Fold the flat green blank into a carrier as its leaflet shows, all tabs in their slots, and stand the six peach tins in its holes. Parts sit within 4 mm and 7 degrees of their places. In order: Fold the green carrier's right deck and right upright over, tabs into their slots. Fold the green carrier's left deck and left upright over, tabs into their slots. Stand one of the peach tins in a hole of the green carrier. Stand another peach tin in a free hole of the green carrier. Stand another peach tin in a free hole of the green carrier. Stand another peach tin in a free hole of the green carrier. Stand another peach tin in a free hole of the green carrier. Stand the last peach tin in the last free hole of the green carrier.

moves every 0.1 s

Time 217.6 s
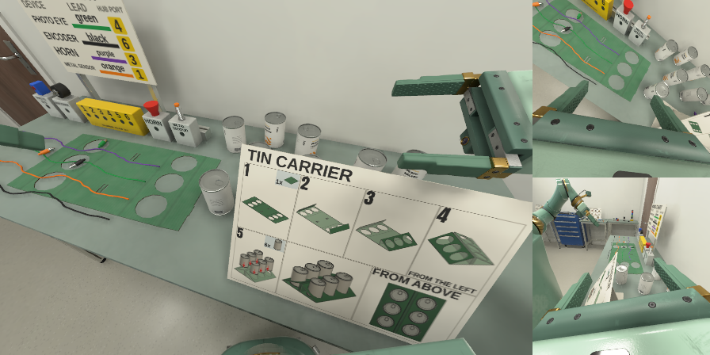C549 R539535306405516527522473594110e630566244 L406544301504578563599487510110e359534220

hold
R500497499 L500497499e500498500
R500491499e498496501 L500491499e500493500
R500483498e497491502 L500483498e500488501
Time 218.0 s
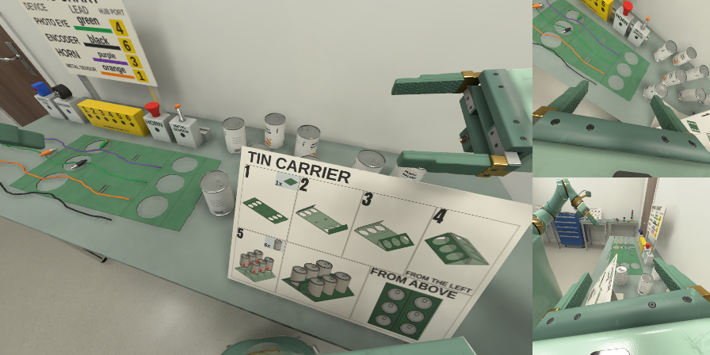C549 R539535306405516527522473594110e630567245 L406544301505578563599487510110e359534221

R500477498501500500500e498483502 L500477498501500500500e500487506
R500474499e500478502 L500473499e500492514
R500476500e500478501 L500476500e501490512
R500478500e499479500 L500479501e501486507
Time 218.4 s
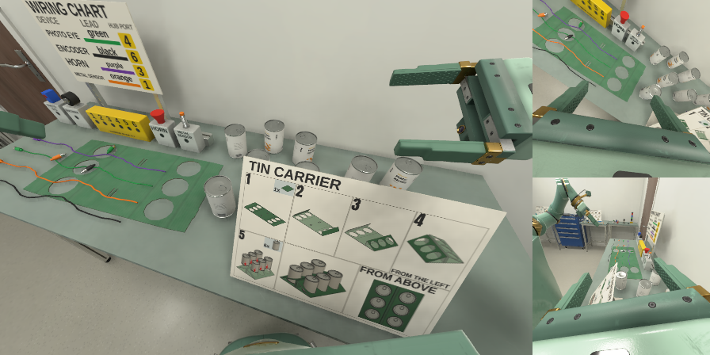C549 R539533310405516527522472594110e629568250 L406542305505577563599486509110e359539228

R501478499e499479499 L500479500e501483504
R501479500e500479499 L500478499e501481503
R500481501e500480500 L500480500e501482502
R500482501e499482500 L501483501e501483501
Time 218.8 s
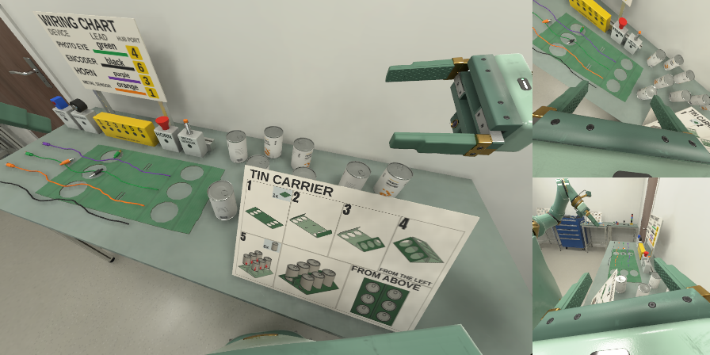C549 R539533313405516527522472594110e629567253 L406542308504577563599487510110e359541233

R500482500e499482499 L500482500e501482500
R500484500e499483498 L500483500e501482499
R500489500499500500500e498486497 L500489500499500500500e500481495
R500496501 L500496501e499488494
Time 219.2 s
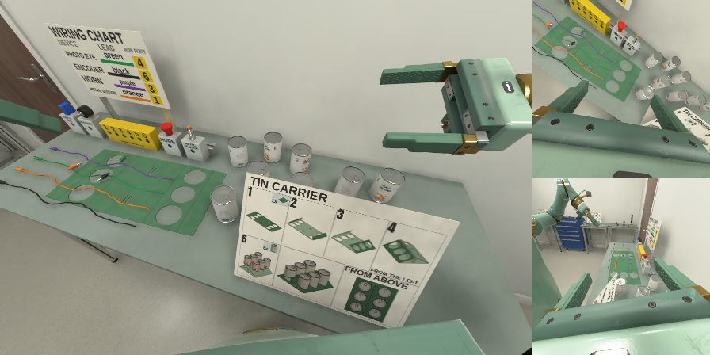C549 R539536315405516527522473594110e628569255 L405545310504578562599487510110e359541234

Le500497499
hold
hold
hold
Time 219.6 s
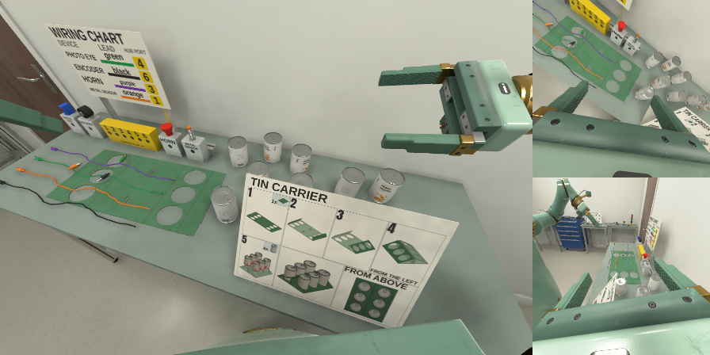C549 R539536315405516527522473594110e628568254 L405545310504578562599487510110e359540234

hold
R500499499 B500503499
B501508497
B502514496
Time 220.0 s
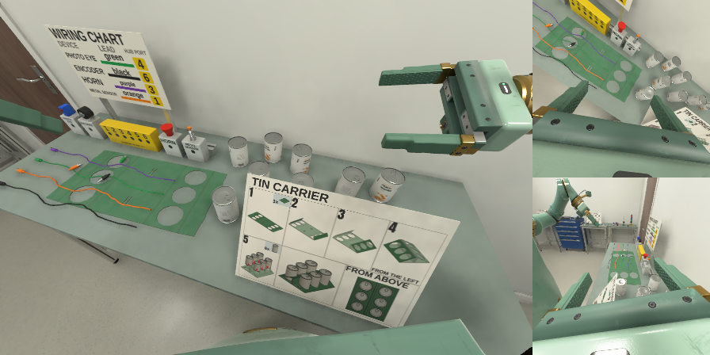C549 R539536315405516527522473594110e628568255 L405544311504578562599487510110e359540234

B503520494
B504525492
B505530491
B506534490
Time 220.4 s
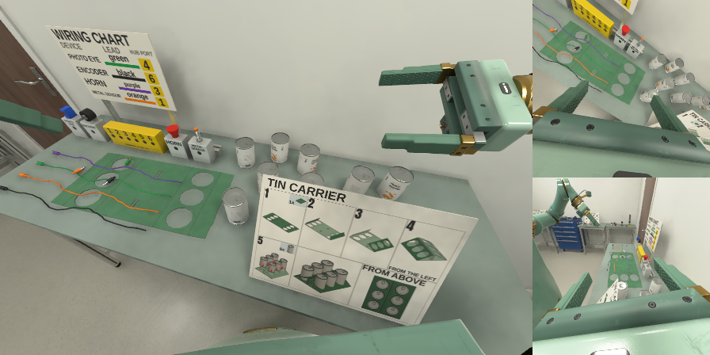C549 R539536315405516527522473594110e629568255 L405544311504578562599487510110e360540233

B506539488
B507543487
L499500499 B508547486
B508550485
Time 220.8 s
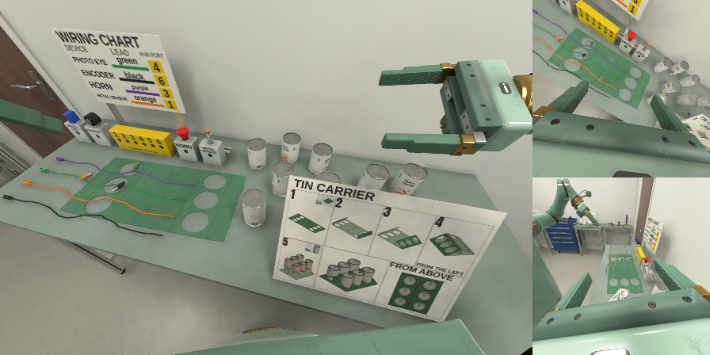C549 R539536315405516527522473594110e630568255 L405544310504578562599487510110e361540233

B509553483
B509555483
B509558482
B510559482
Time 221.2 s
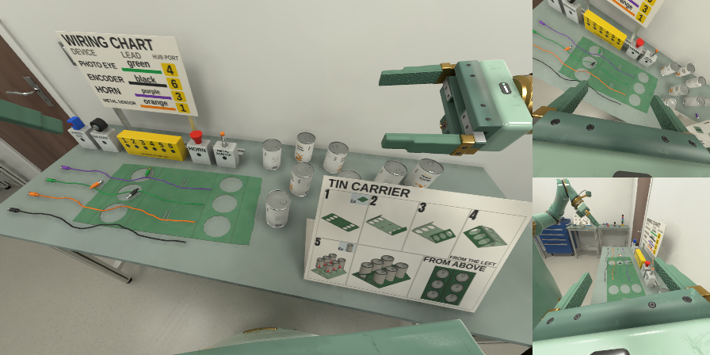C549 R539536315405516527522473594110e631568255 L405545310504578562599487510110e362540233

B510560482
B510561481
B510560481
B510559482
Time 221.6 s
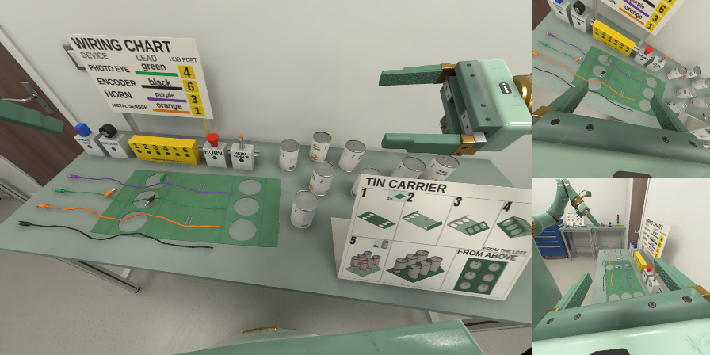C549 R539536315405516527522473594110e631568255 L405545310504578562599487510110e362540233

B509559482
B509558483
B509555484
B509553484
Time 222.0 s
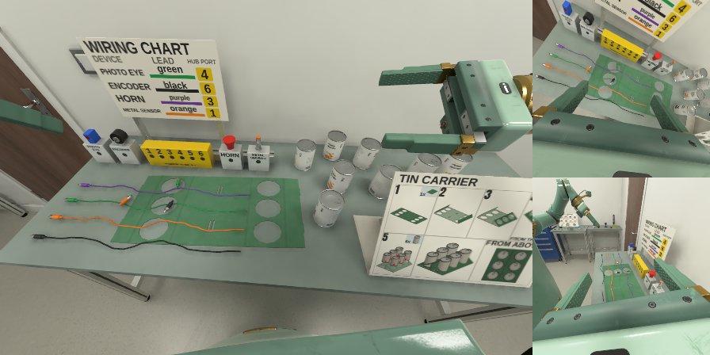C549 R539536315405516527522473594110e631568255 L405545310504578562599487510110e362540233

B508549485
B507545486
B507542487
B506538488
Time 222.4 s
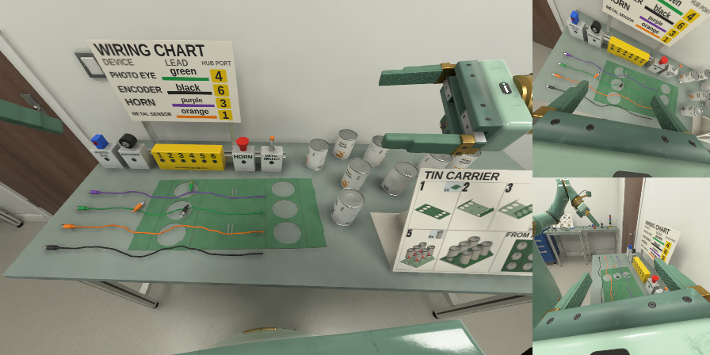C549 R539536315405516527522473594110e628568254 L405545310504578562599487510110e359540234

B505533490
B505528492
B504522493
B502517494
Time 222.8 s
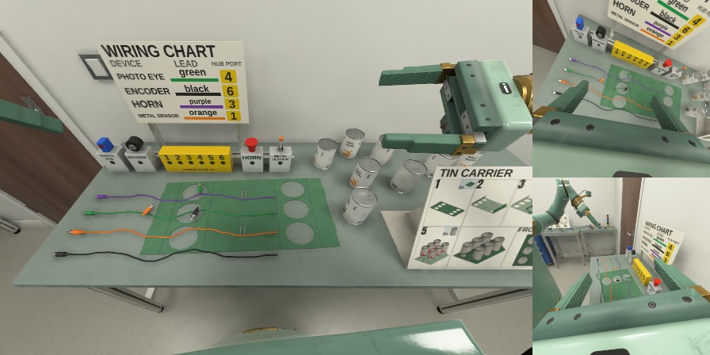C549 R539536315405516527522473594110e629568254 L406545310505578562599487510110e360540233

B502512496
B501506499
hold
hold
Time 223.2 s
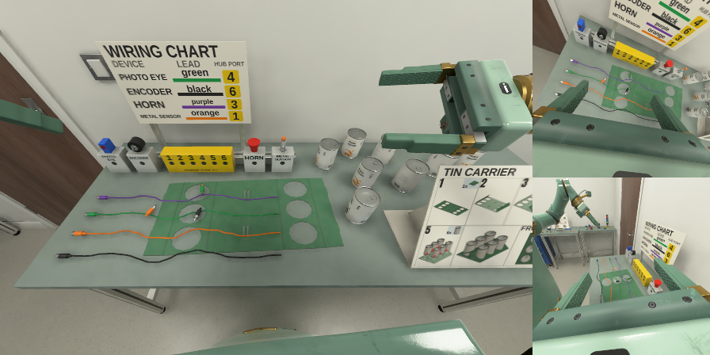C549 R539536315405516527522473594110e628568254 L405545310505578562599487510110e359540234

hold
hold
hold
hold
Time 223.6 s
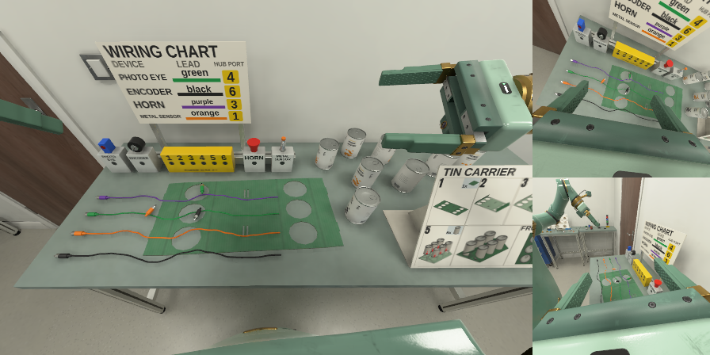C549 R539536315405516527522473594110e628568254 L405545310504578562599487510110e359540234

R499498499500499501500
R496496499499498504500
R492495499498497506500e498502504
R489492498498497508500e499500504
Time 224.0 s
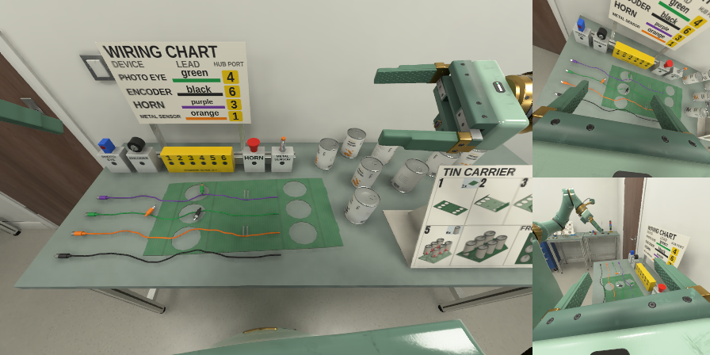C549 R536534315403511523520476595110e627569256 L405545310504578562599487510110e359540234

R487490497497496510500e498502506
R485488498495495513500e496504509
R484486500494495515500e495504511
R484486502492495516500e494504512
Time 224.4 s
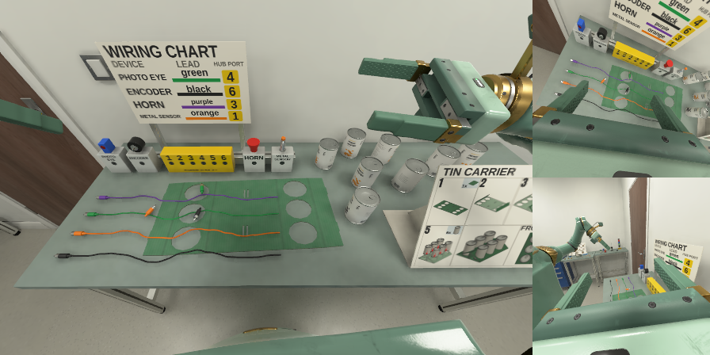C549 R529528315402492516517488598110e626569260 L405544310504578562599487510110e359540234

R483486504490496517500e493504514
R482486507488497517500e492504516
R482489511485497516500e492502517
R480494516482498516500e491501518
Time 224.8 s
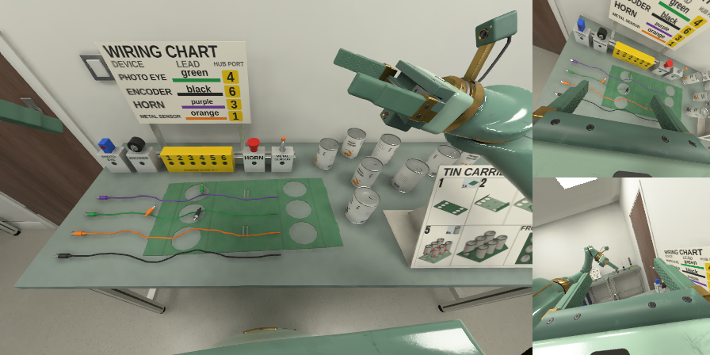C549 R521523319405471515512512599110e622570267 L405545310504578562599487510110e359540234

R479501520479501514500e491500518
R476509523477502510500e491498519
R474519525475503506500e490496520
R472530525473504502500e490494520
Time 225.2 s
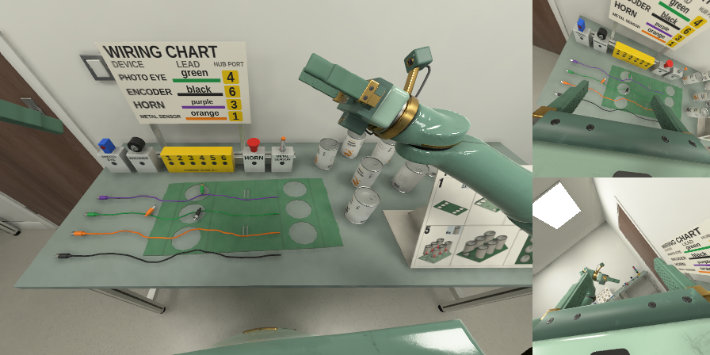C549 R509529329411466529511547587110e618570276 L405545310504578562599487510110e359540234

R471542524472505497500
R472554520472506491500
R475565515472507486500e492486519
R480574508473507481500e491486518
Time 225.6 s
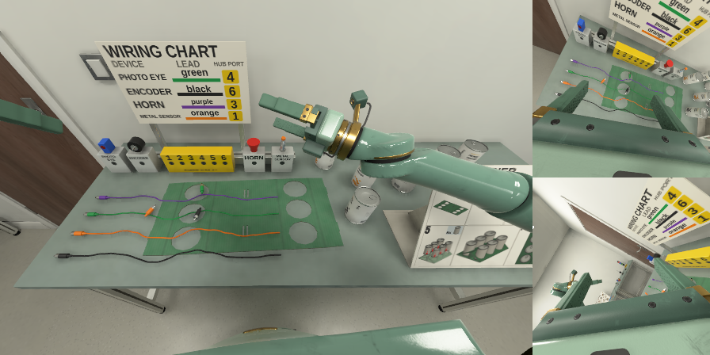C549 R497554338411495546527576559110e614566284 L405544310504578562599487510110e359540234

R487581501474506477500e492483517
R497584495476505473500
R508584488478504471500
R520580483480504470500
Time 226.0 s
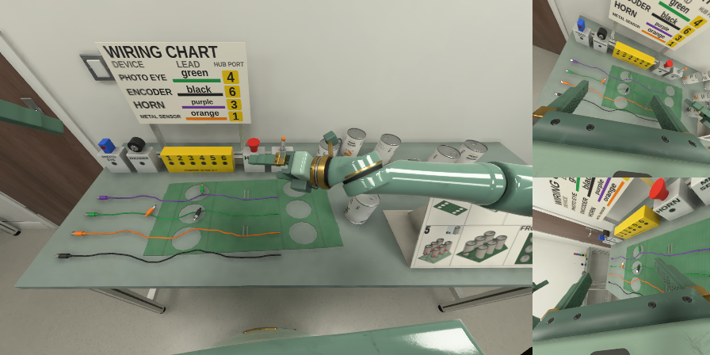C549 R498592335423545546561574528110e610559291 L405545311504578562599487510110e359540234

R530575480482504468500e493480513
R537567478484503469500e493478513
R543557477485502470500e493480511
R548547477486501471500e494481509
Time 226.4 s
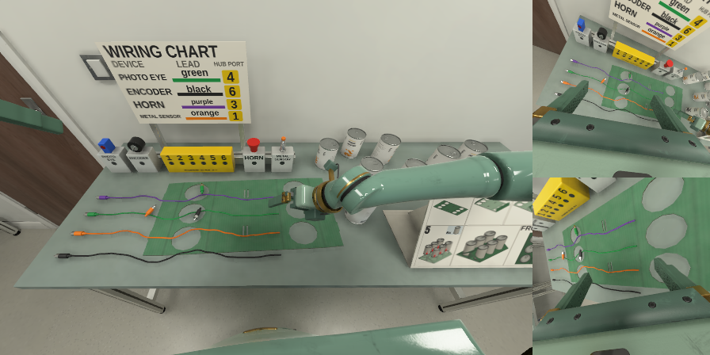C549 R515619325455583533589544511110e608551295 L405545310504578562599487510110e359540234

R548537479488501474500e495483507
R546529481490501476500e494485507
R542521483491500479500e495486506
R537514486492500483500e496488504
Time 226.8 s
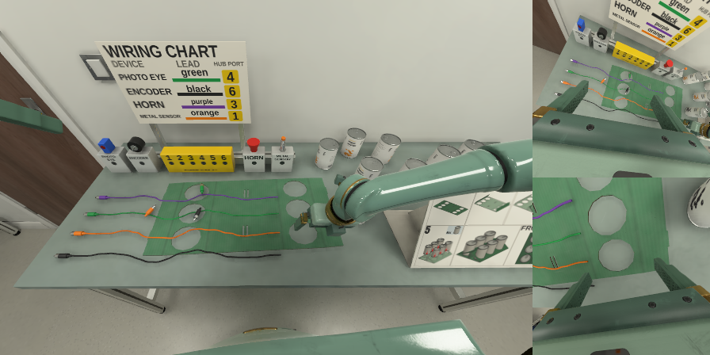C549 R535631317486597520599513506110e606545298 L405544310504578562599487510110e359540234

R530509489494501486500e497491503
R521506492496501490500e496495503
R512503495497500494500e496496503
R505501498
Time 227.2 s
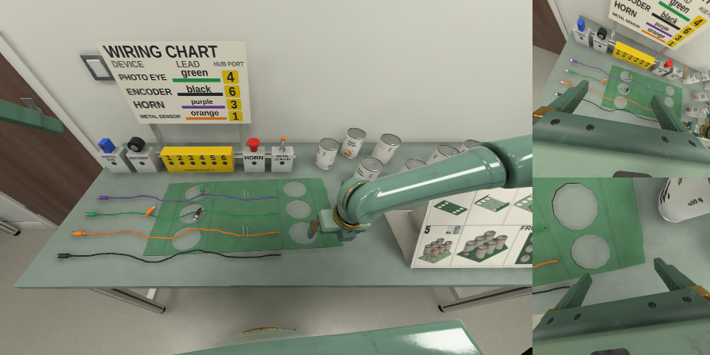C549 R543634314499599514600501505110e605542298 L405545310504578562599487510110e359540234

hold
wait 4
R499499499
hold
R500499500
